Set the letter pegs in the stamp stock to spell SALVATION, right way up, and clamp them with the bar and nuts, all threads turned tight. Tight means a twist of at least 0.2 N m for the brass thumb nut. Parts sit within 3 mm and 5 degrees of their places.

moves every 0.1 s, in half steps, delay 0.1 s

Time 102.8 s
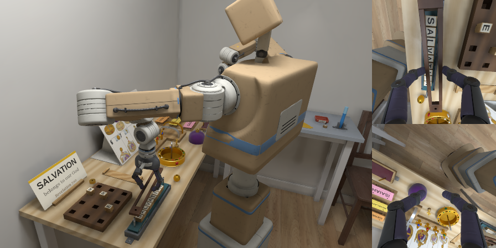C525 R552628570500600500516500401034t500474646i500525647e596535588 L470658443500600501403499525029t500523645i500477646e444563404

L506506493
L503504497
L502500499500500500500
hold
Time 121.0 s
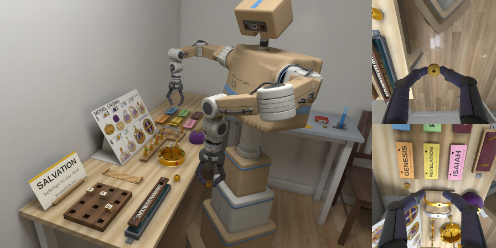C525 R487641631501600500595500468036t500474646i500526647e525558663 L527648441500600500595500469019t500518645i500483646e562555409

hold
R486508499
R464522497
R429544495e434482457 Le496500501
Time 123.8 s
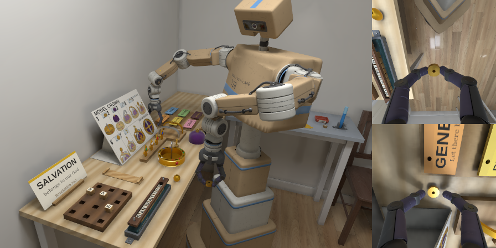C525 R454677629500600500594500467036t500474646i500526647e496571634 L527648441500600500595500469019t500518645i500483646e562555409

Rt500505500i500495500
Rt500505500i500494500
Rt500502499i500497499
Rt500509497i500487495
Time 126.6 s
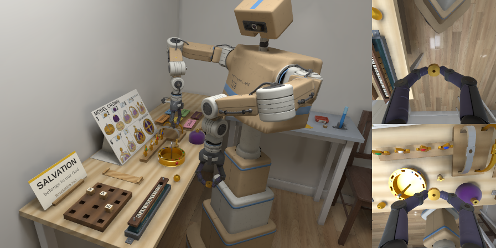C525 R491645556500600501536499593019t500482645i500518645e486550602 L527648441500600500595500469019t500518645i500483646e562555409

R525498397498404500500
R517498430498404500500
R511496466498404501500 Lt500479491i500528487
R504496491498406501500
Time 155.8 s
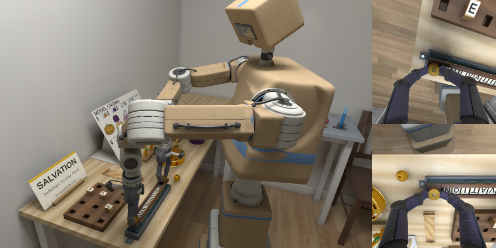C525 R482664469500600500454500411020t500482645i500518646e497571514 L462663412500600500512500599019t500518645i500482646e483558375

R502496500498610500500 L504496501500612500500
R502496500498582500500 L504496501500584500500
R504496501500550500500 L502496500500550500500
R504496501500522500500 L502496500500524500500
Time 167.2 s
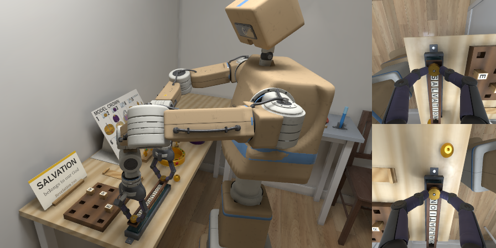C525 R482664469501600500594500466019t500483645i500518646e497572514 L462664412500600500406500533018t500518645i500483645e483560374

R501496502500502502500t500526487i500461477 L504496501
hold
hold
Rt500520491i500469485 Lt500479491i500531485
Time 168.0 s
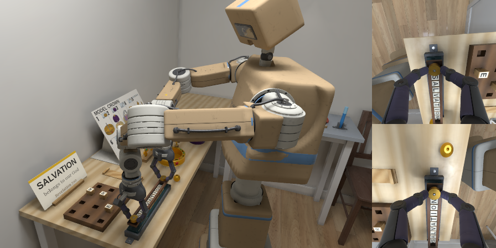C525 R482664469500600500594500465023t500481645i500520646e497571514 L462664412500600500406500535022t500521645i500482646e483560374

Rt500491501i500508500 Lt500508500i500491500
Lt500508500
Lt500504501
Rt500499500i500502500
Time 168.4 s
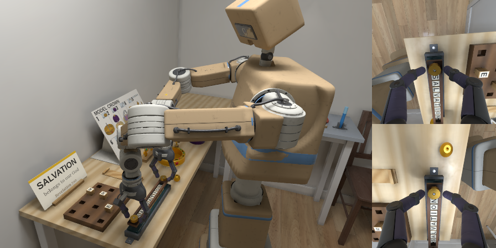C525 R482664469500600500593500464039t500472646i500527646e497571514 L462664412500600500406500535039t500529645i500474646e483560374

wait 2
R502490500 L502490500
R504478501e497478497 L502478500
R505454503e495458505 L504454501
R507434504e494438507 L507432498
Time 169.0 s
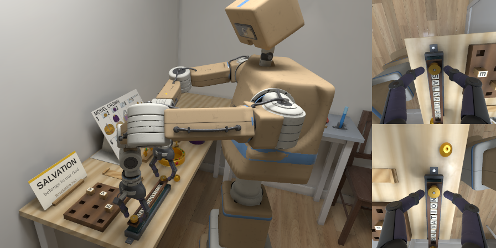C525 R482662469500600500593500465040t500472646i500528647e496569514 L462662412500600500406500535040t500529646i500472646e483559374

R523420508e495420511 L516418483
R540420514e501410515 L526420469
R551442519e500436525 L530442460
R553466519e501472523 L533466459
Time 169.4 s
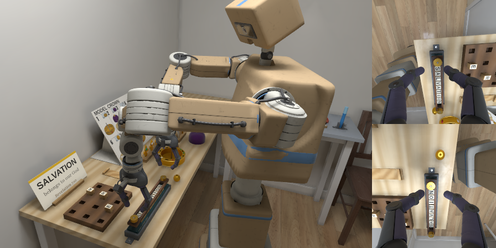C525 R486647470499600500593501465040t500472646i500528647e496553517 L464647408500600500406500535040t500529646i500472646e485548367

R537482515e500492518 L524482471
R518494509e501498506 L512494486
R507498504 L505496495
hold
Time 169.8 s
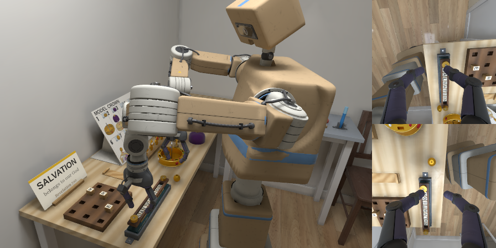C525 R493643473499600500593501464040t500472646i500528647e496549520 L469643402500600500406500535040t500529646i500472646e488545360

hold
hold
hold
hold
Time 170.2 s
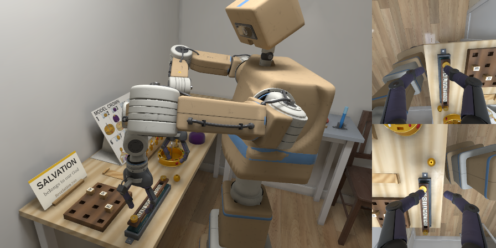C525 R494643473500600500593500464040t500472646i500528647e496549520 L469643401500600500406500535040t500529646i500472646e488545359

hold
hold
hold
hold
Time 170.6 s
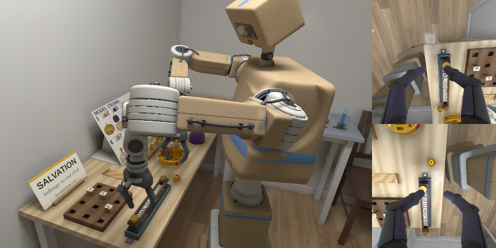C525 R494643473500600500593500464040t500472646i500528647e496549520 L469643401500600500406500535040t500529646i500472646e488545359

done
